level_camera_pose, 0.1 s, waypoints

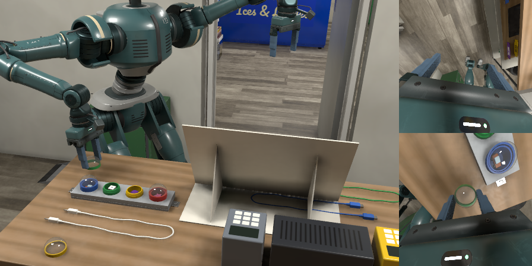R -329 659 1165, 12 99 -8, -47 -1 -88, 49. L 301 397 1506, 0 100 0, -73 0 -69, 110. Base. Camera 1492, 0 43 90, 100 -1 0
R418665541512599492453499412049 L575599626500600500427500431110 B500500500

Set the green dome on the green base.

R417668542512599493453499412047 B501500500
